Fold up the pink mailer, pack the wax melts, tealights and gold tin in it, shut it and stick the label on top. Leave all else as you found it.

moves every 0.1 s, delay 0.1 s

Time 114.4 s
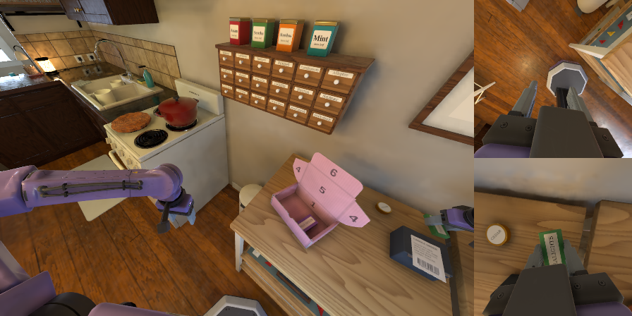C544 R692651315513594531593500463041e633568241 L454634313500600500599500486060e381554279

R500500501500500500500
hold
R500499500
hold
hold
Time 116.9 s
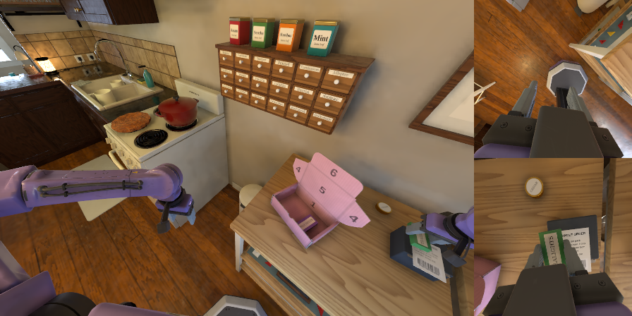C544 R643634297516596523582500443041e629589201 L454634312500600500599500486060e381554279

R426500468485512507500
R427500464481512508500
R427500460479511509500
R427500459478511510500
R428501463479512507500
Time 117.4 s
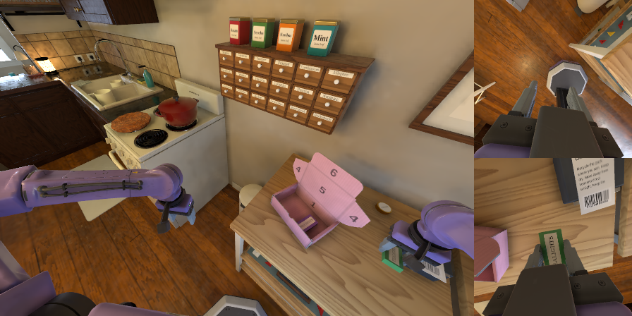C544 R611634282506600496571492430041e631583204 L454634312500600500599500486060e381554278

R435502487485513496500
R443503515492513485500
R453504545502511482500
R460506563510508486500
R465506572516506491500
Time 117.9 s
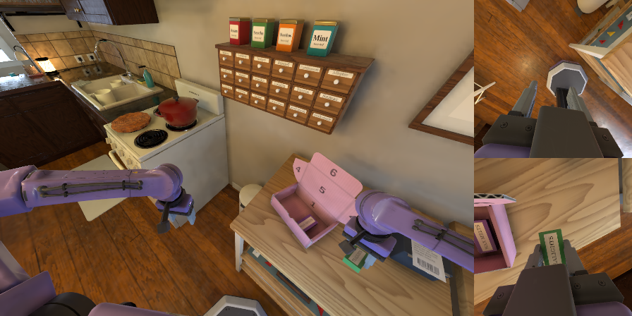C544 R589635286518597484556476421041e635574228 L453634312500600500599500486060e381554278

R467507572519505493500
R469513570520505494500
R472524565521505494500e475503553
R479544548517503496500e479518540
R487558527512500498500e487528525
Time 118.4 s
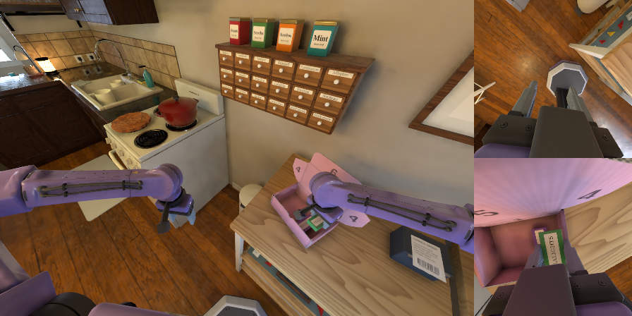C544 R575643319530595510546495412041e623569264 L454634312500600500599500486060e381554278

R495552510
R499534502
R500516499
R499507499
hold
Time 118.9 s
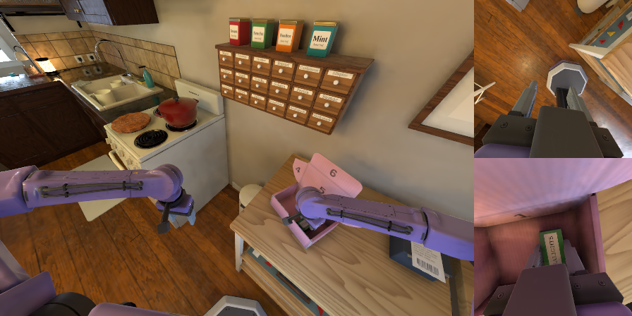C544 R574658321530594515548499412041e621576267 L453635312500600500599500486060e381554279

hold
hold
hold
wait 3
R500499499
hold
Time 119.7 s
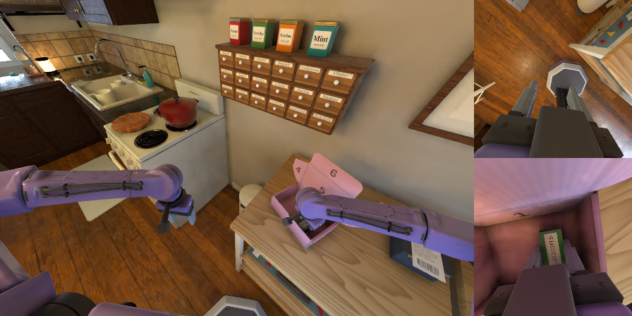C544 R574659321530594516548499412041e621576267 L454635312500600500599500486060e381554279

hold
R500500500
hold
R500500500500500500513
hold
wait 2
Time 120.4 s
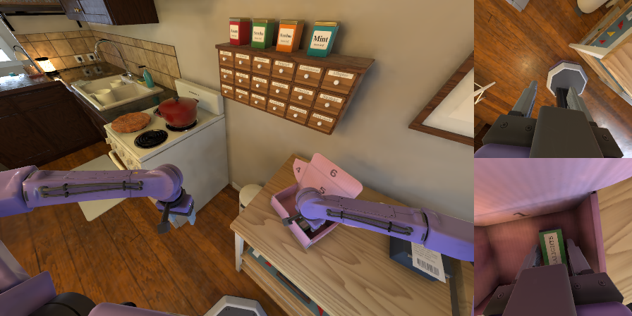C544 R574659321530594516548499412054e621576267 L454635312500600500599500486060e381554279

R500496500
R500473499498501500500
R502449494494502501500e505478491
R509439478490502502500e514474477
R517448457486502503510e520481464
R526466439484501503500e525490451
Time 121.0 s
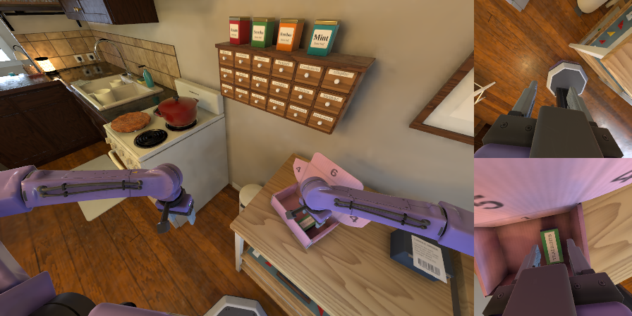C544 R575644319529595510546495411054e623569264 L454634312500600500599500486060e381554278

R531482429483501504510e525501442
R533492425483501504500e523512435
R533494425483501505500
R537495431484500511500
R544495443487499516500
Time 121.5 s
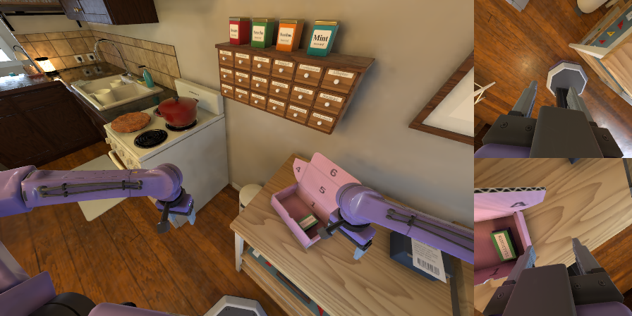C544 R589635286522596485546476415074e634573230 L453634312500600500599500486060e381554278

R556497474497496512500
R566499506509494502500
R572501532517493494500
R572501543519493491500
R569501549519493492500
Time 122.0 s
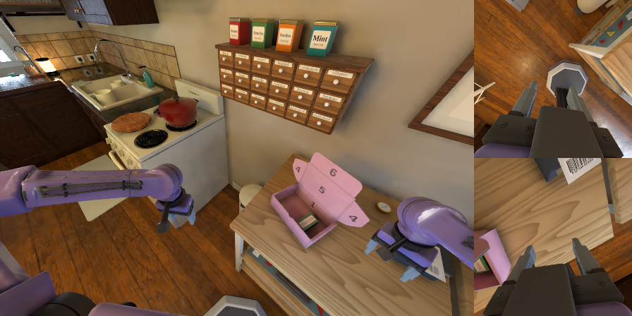C544 R615634283514599492554486417074e632583207 L453634312500600500599500486060e381554279

R564501553518493493500
R558502559515493493500
R553502564512494493500
R549503567509494493500
R548503568507495495500
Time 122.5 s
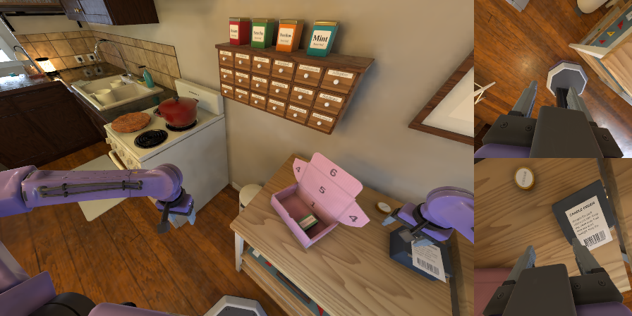C544 R641635308523596515562498421074e634579218 L453634313500600500599500486060e381554279

R547507566505495497500
R545514562503496498500
R537533550
R528547536
R516541519
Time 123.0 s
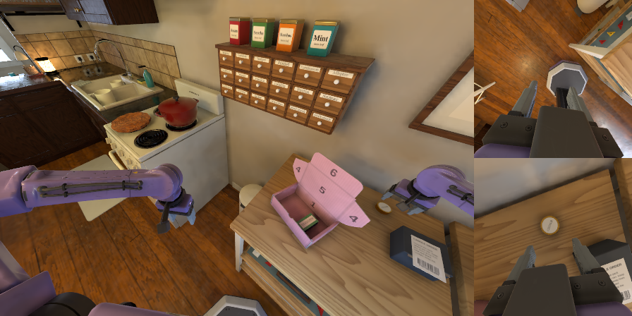C544 R659640332525595521566499425074e633569240 L453634312500600500599500486060e381554278

R508522508
hold
hold
hold
R504510502500499500497
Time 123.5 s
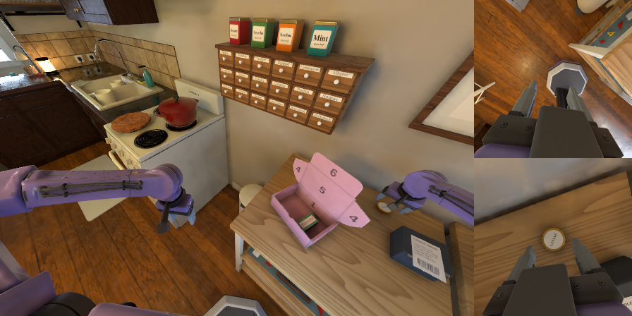C544 R663650337526594522566500425074e631570248 L454634313500600500599500486060e381554279

R507521504
R509529505500500500497
R508528506
R506521505501500500497
R504513504
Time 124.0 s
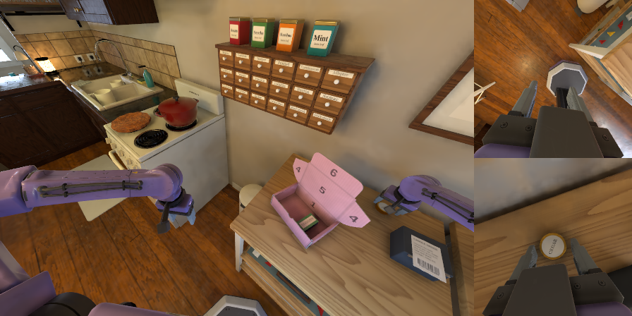C544 R665659338525594522566499425068e629573253 L453634312500600500599500486060e381554278

R502506502500500500497
hold
R500500500500500500497
R500500500
R500500500500500500497
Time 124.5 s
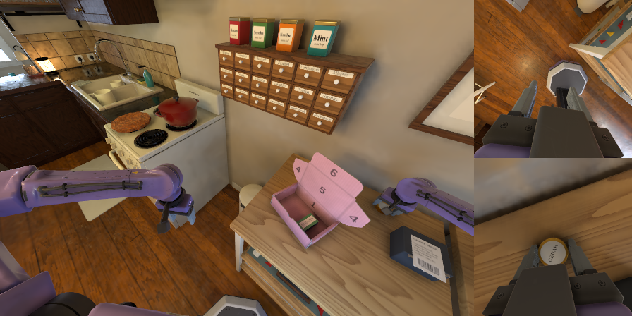C544 R666662339525594522566500425059e628574256 L453634312500600500599500486060e381554278

hold
R500500500500500500497
hold
hold
R499498499500500500497
R497488497e504496490
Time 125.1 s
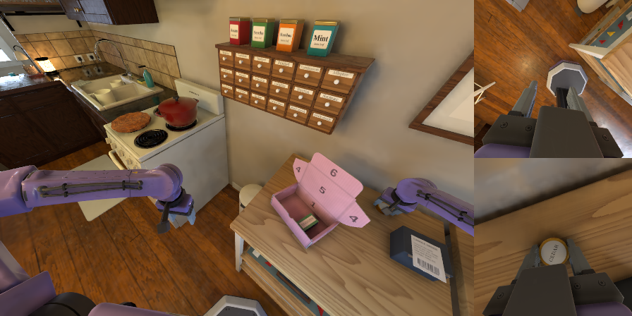C544 R666662339525594522566500425054e628574256 L453634312500600500599500486060e381554278

R494477494e507492483
R492468492e509491477
R491468492
R494478495
R497490498
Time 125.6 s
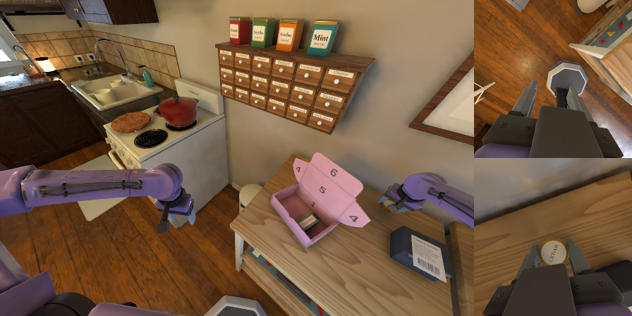C544 R664652337525594523566500425054e631571249 L454634313500600500599500486060e381554279

hold
hold
hold
R493476492
R484455482
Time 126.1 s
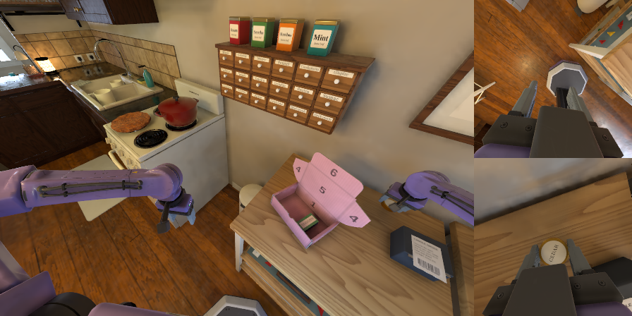C544 R663649336525594522566500425054e631570246 L453634312500600500599500486060e381554278

R472450466500501500500
R464466452500503500500
R458483442499504501500
R456492439497504502500
R454496438495504503500
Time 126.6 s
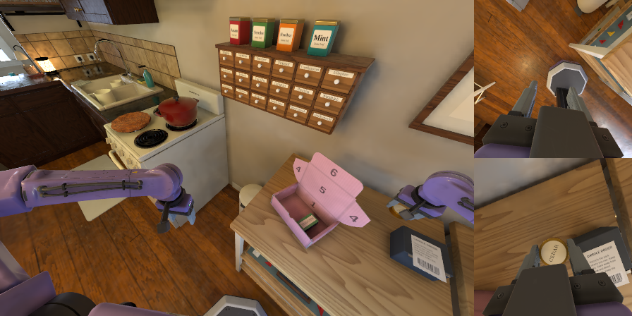C544 R650635319526594522564500423054e635573226 L454634312500600500599500486060e381554279

R452497438492505504500e492530455
R449498439489506506500e492519465
R446498441486506507500
R440499446483506508500
R436499451482506508500
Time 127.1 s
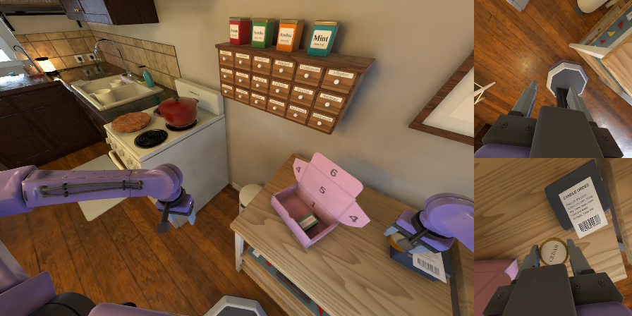C544 R625634290518598504558493419054e631586206 L454634312500600500599500486060e381554279

R432500456481507509500
R431500461481507508500
R433501481484507500500
R438502505489506491500
R448504535499504488500
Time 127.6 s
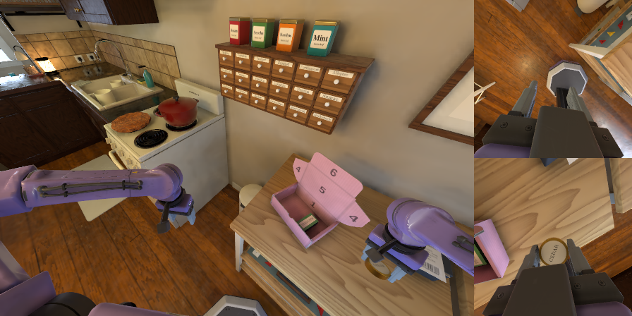C543 R596634278514597480550475417054e634577220 L453634313500600500599500486060e381554279

R457505556509502490500
R464506569516500494500
R466506572519499495500e480484566
R468508573521498495500e475491561
R469514571521498495500e474500555
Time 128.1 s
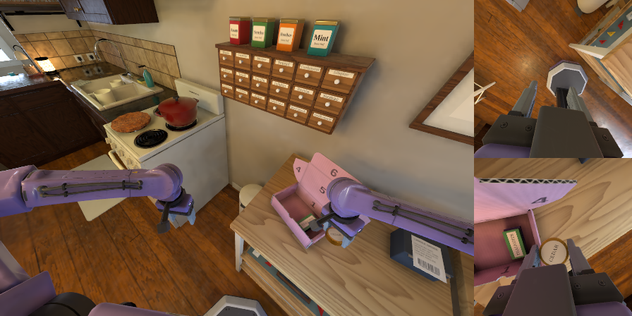C544 R580637306527596498546485412054e628566254 L453634312500600500599500486060e381554279

R475532557518498496500e477510544
R482547539513498498500e481521533
R491546518
R496531507
R499514501
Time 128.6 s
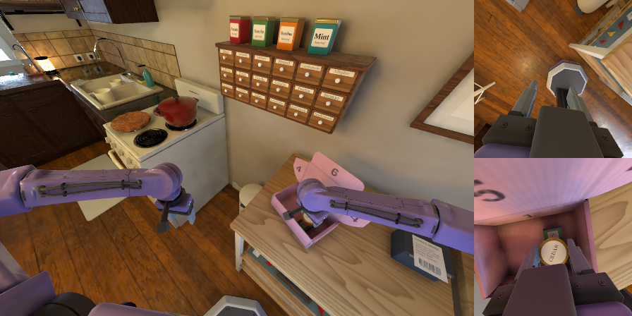C544 R573651322530594515547498412054e620571268 L453633312500600500599500486060e381554278

R499507500
hold
hold
hold
hold
R500500500501500500514
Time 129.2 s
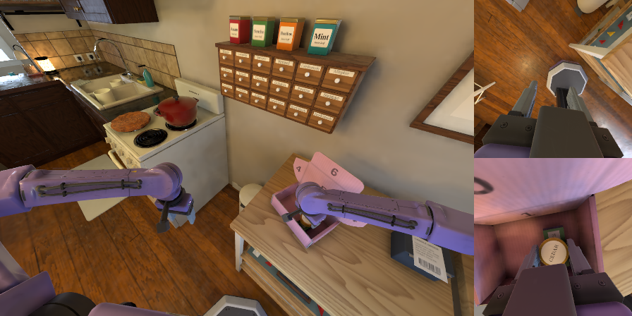C544 R572653322530594515548499412054e620572268 L454633312500600500599500486060e381554278

R500500500
hold
hold
R500487498
R499464495e506485491
